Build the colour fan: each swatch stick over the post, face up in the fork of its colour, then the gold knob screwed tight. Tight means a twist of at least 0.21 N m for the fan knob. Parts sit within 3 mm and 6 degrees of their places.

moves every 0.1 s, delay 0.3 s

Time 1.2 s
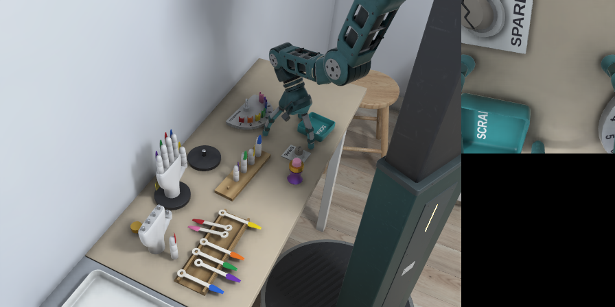C544 R543744531500600500441500581148t500416653i573542653m427542653e564660495

hold
R500497500503500502500
R500491499507500504500
R501482498512500507500
R502473498515500510500
R499464495517500512500t500506500i495497500m505497500
R493457492517499513500t500512500i490494500m510494500
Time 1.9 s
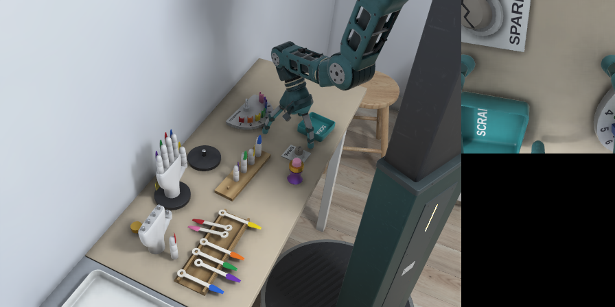C544 R542742532497600506441493581148t500416653i573542653m427542653e567661491

R484455487515499514500t500511500i490494500m510494500
R475457481511498515500t500509500i491495500m509495500
R469462474506496515500t500506500i491495500m509495500
R467468468500495515500t500505500i491495500m509495500
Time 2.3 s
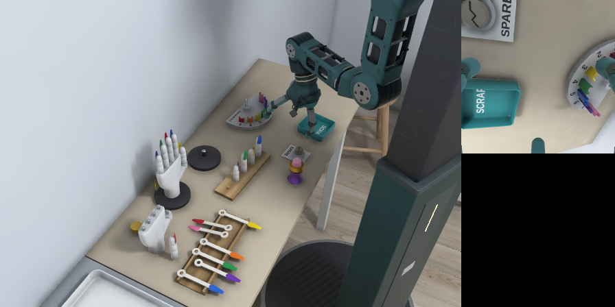C544 R540726530480594529444465575134t500425653i565538653m435538653e578662474

R469475463495495513500t500505500i491495500m509495500
R470481458490494511500t500507500i491495500m509495500
R472488454487493510500t500508500i491495500m510495500
R473492452486492509500t500508500i490494500m510494500
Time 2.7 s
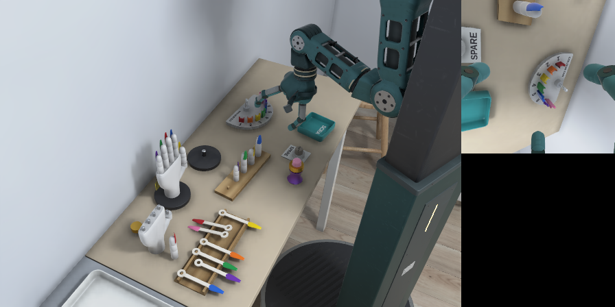C544 R528711519460586533450450570112t500433653i555532653m445532653e587660466

R477496454486493507500t500508500i490494500m510494500
R480499457486494503500t500508500i490494500m510494500
R481502458486494500500t500508500i490494500m510494500
R481503457486493498500t500509500i489494500m511494500
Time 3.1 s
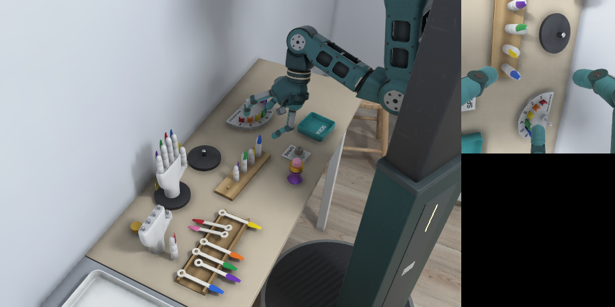C544 R516706500447584515449455574089t500442653i544525653m457525653e591660467

R480505454485493495500t500512500i489494500m511494500
R479506451486494492500t500512500i489493500m511493500
R478507448488494488500t500513500i489494500m511494500
R479509447490495484500t500513499i494497499m506497499
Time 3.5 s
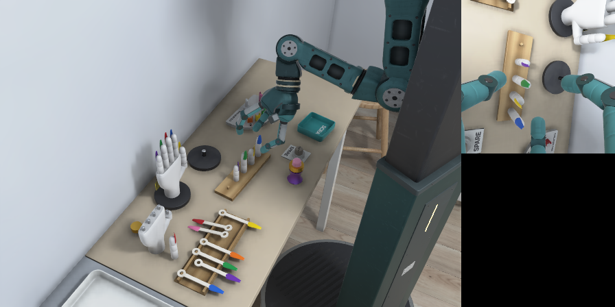C544 R509707482447585495443469576063t500453653i532518653m469518653e590660472

R480512448493496480500t500513499i495497499m504497499
R481515450497497477500t500503499i495497498m505497498
R483517453500497476500t500508497i486492494m514492494
R486517457503498476500t500504500i500500501m500500501
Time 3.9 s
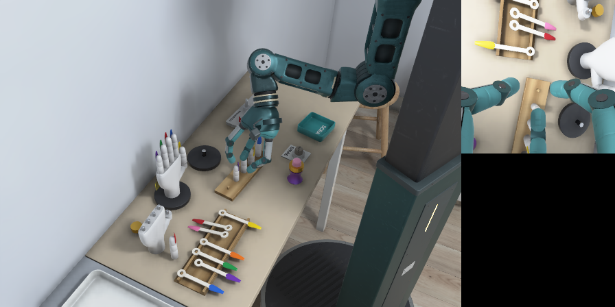C544 R501710460464591478434492575036t500469653i521512653m479512653e577662478

R489517464504498479500t500503501i503502502m497502502
R492516472504499484500t500501502
R495515481503500489500
R497513490503500493500
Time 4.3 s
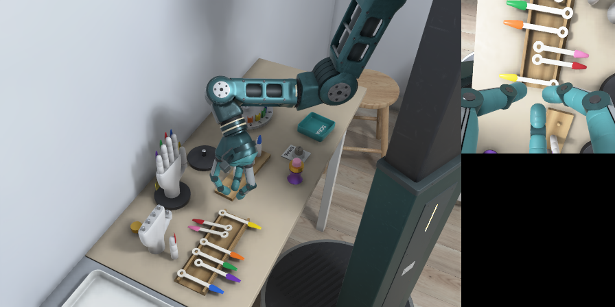C544 R496717442497598480433513573021t500477651i514508651m486508651e554659476

R499509496
hold
R500501500
hold
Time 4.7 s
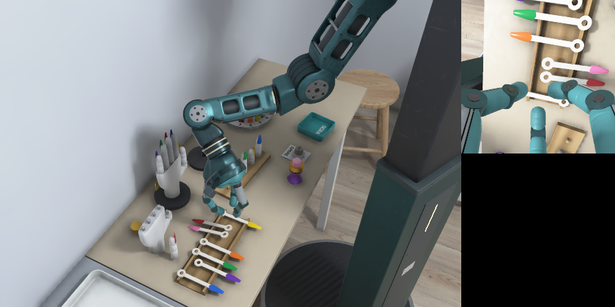C544 R494723435511598484435519573027t500478653i519511653m481511653e539654471

hold
R500503501
R500509501e499509500
R500515500e500516500
R500516500e500518500
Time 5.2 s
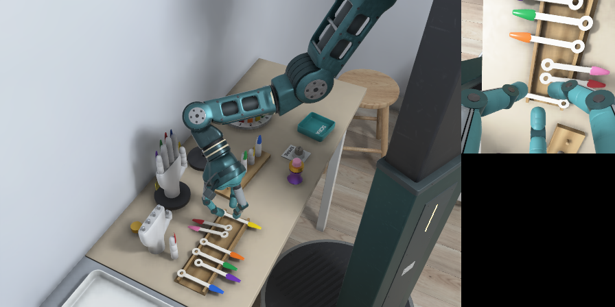C544 R494724435511598484435519573027t500478653i519511653m481511653e538653471

R500510500e500511500
hold
hold
hold
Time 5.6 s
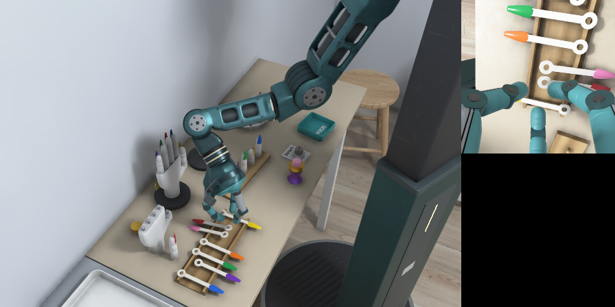C544 R494729435511598484435519573027t500478653i519511653m481511653e538658471

R499505499
R498510498500499499500
R498514497
R498514497
R499514498501500500500
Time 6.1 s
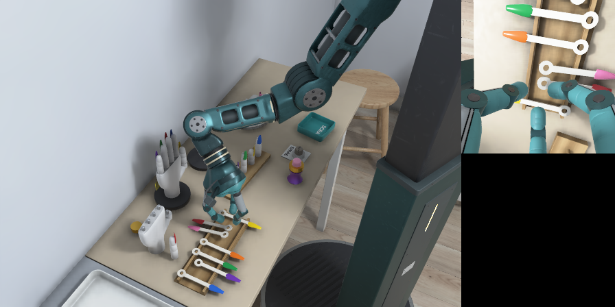C544 R494730435511598484435519573027t500478653i519511653m481511653e538659471

R499512500
R500510501
R500507501
R500504500
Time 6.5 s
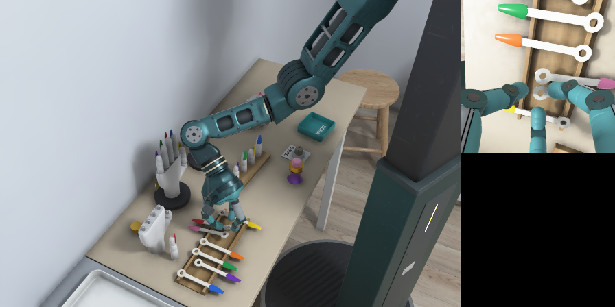C544 R493736434512598485434520573027t500478653i519511653m481511653e533656469

hold
hold
Rt500503500i497498500m503498500
Rt500505500i495497500m505497500
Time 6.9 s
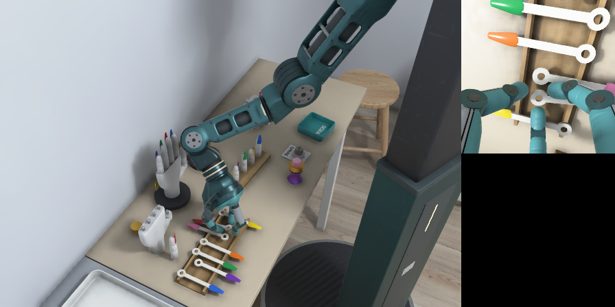C544 R493739434512598485434519573027t500478653i519511653m481511653e531655469

Rt500505500
Rt500505500i495497500m505497500
Rt500505500i495497500m505497500
Rt500502499i497498498m503498498
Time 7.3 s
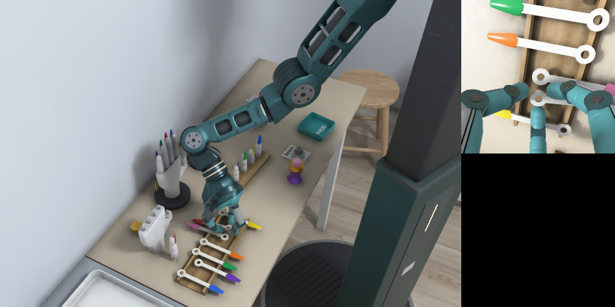C544 R493739434512598485434519573022t500480653i517510653m483510653e531655469

hold
R501498500501500503500
R501495501503500506500i498499499
R503492502505500510500
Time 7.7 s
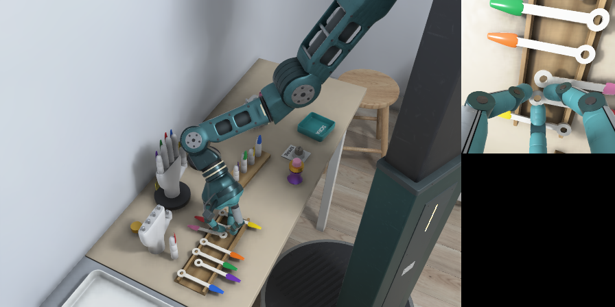C544 R493739434512598485434519573016t500483654i514508654m486508654e531655469

R504489502506500512500
R504488502506500514500
R502489501506500513500
R501493501504500509500
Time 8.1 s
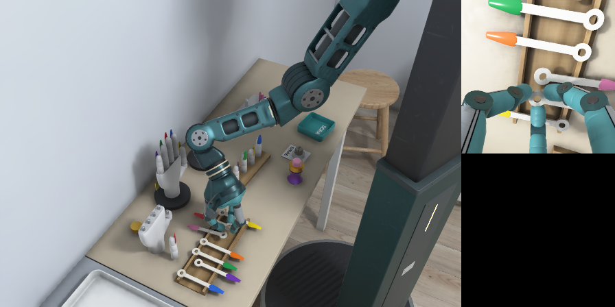C544 R493737435505599489433511573017t500483653i514508653m486508652e539659469

hold
hold
hold
R501496506500497502500
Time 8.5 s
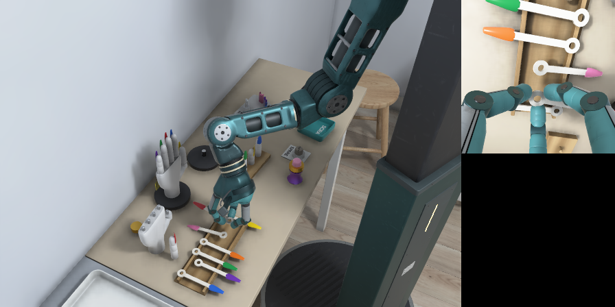C544 R494733436488599497433494574017t500483653i514508653m486508652e551664471

R502492513499494504500
R504487522498491507500
R504483529498488510500
R506479537499485514500
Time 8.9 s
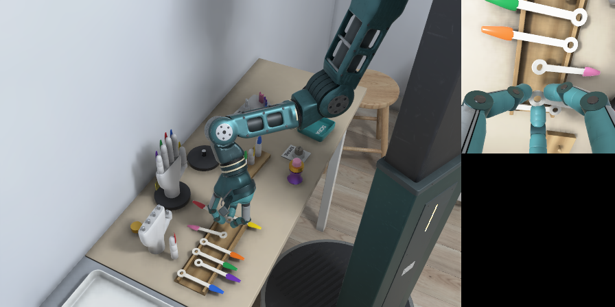C544 R494733436486599497432493573017t500483653i514508653m486508652e552664471

R506477543501482517500
R507476547505481520500
R508476549509481522500
R508478550513481521500
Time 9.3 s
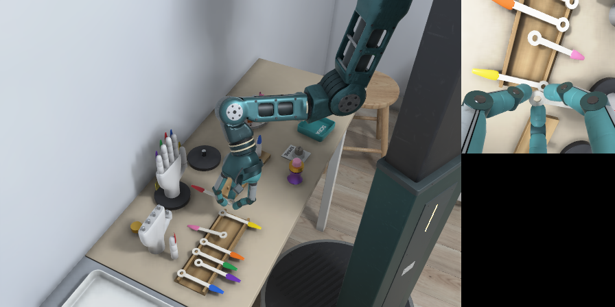C544 R495726447474596491422485561017t500483653i514508653m486508652e561667476

R507480551517482518500
R506482552522483513500m502499500
R506484553525484509500
R505487554527484504500
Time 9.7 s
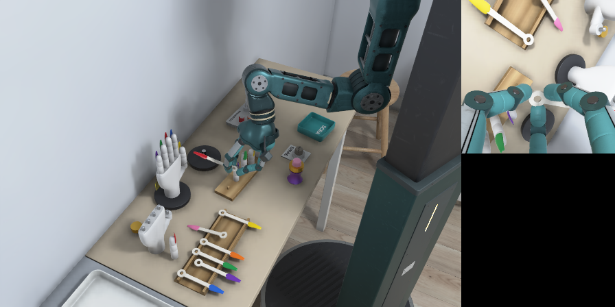C544 R497716467450586489417456536017t500483653i514508653m486508652e577668479

R505490555527484499500
R504494554525484494500
R504498552522485489500
R503501552519484483500
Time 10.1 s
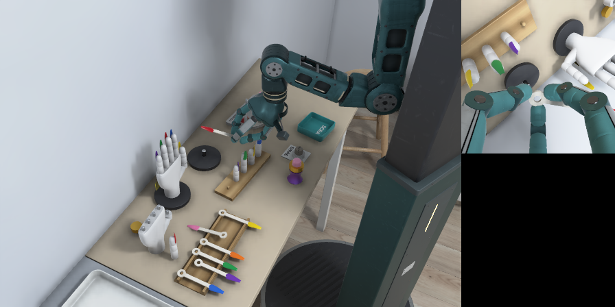C544 R500709489440580502420440499017t500483653i514508653m486508653e584667477

R502503553515483479500
R502505554509481476500
R502508554504480474500
R502512554500480475500
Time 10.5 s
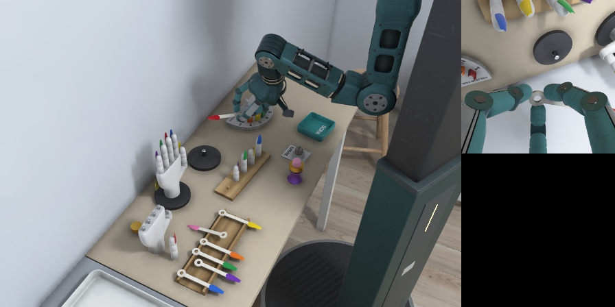C544 R503708510449585513417457464017t500483653i514508653m486508653e578668478

R502516553497479478500
R503520550496480483500
R504522546496481487500
R503521539497483491500
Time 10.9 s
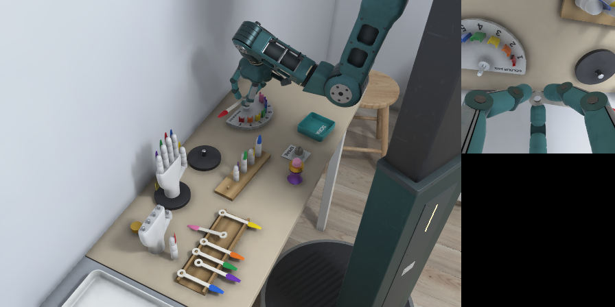C544 R505711531477597509422487439017t500483653i514508653m486508653e561666486

R502519531497486494500
R500516523498490496500
R500514516499493497500
R500514511499495498500
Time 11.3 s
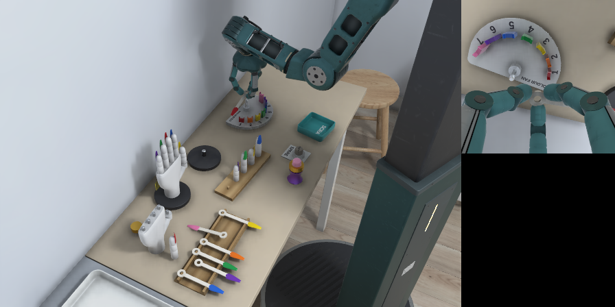C544 R507720550496600499439496421017t500483653i514508653m486508653e551662496

R500515507498497499500
R500514505498498499500
R500513503
R500508501m503498498
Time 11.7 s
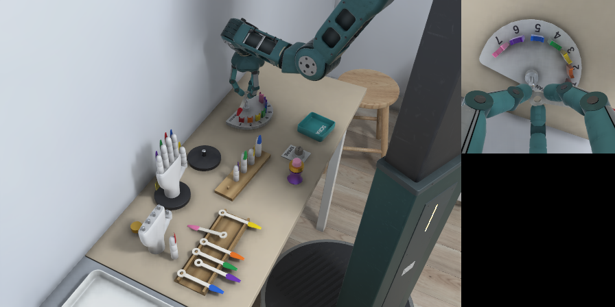C544 R508726557502600495448497414017t500483653i514508653m486508653e548660502

R500503500500500500500
R500500500
hold
hold
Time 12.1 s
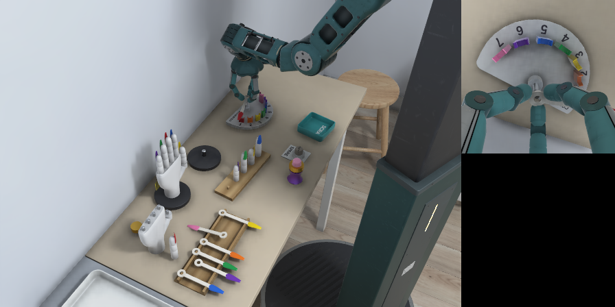C544 R508731558503600493450495414017t500483653i514508653m486508653e546658504

R499501500499499500500
R498502501497499501500
R498503501
R499504501
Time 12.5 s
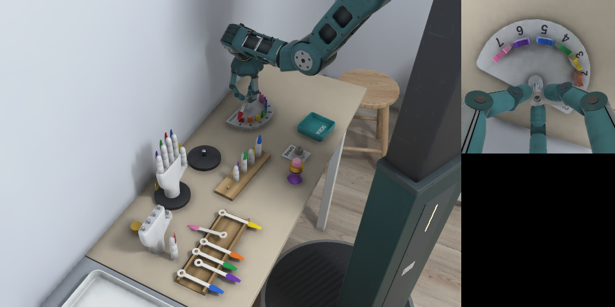C544 R508731558503600493450495414016t500483653i514508653m486508653e546658504

R500506500
R500508500
R500509500
R500509500
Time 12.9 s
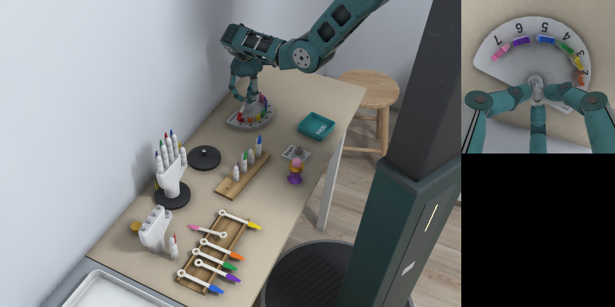C544 R507733558502600490451492413016t500483653i514508653m486508653e545658506

R500509500
R500509500
R500507500
R500505500
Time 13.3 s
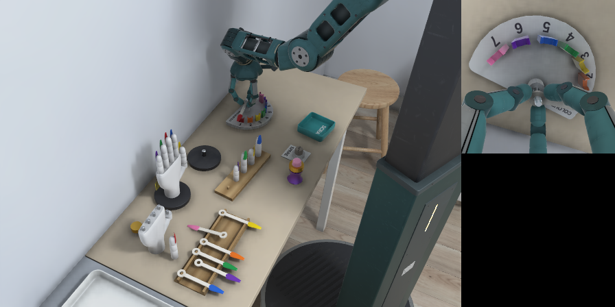C544 R507736558502600490451492413016t500483653i514508653m486508652e544657507

hold
hold
hold
Rt500501500i499499500m501499500
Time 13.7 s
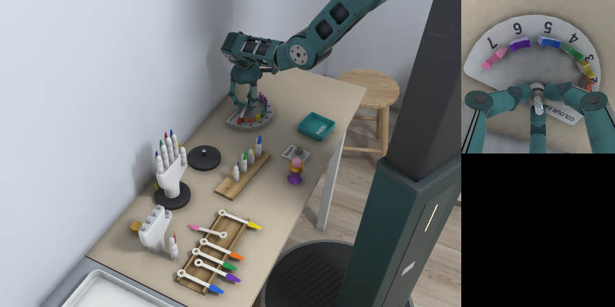C544 R507739558502600490451493413016t500483653i514508653m486508652e543656507

Rt500501500i499500500m501500500
Rt500499500i501500500m499500500
Rt500498500i502501500m499501500
Rt500497500m498501500
Rt500497500i503502500m497502500
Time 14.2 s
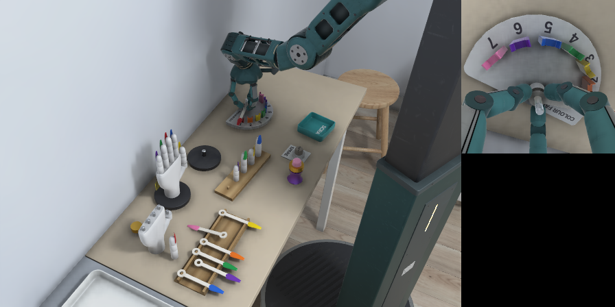C544 R507739558502600490451493413017t500483653i515508653m486508653e543656507

Rt500496500i505503500m495503500
hold
Ri502501500
hold
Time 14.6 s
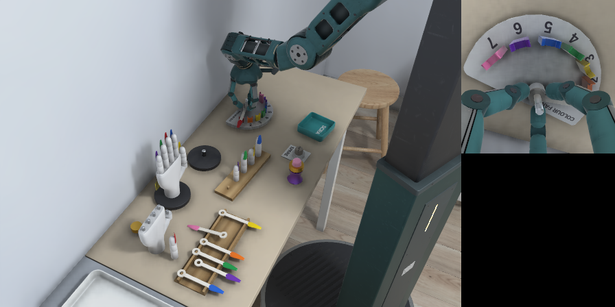C544 R507739558502600490451493413023t500479653i517510653m483510653e543656507

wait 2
R500492500
R500483500501500501500
R500473498502500502500
R500467494503503502500t500501500m501499500
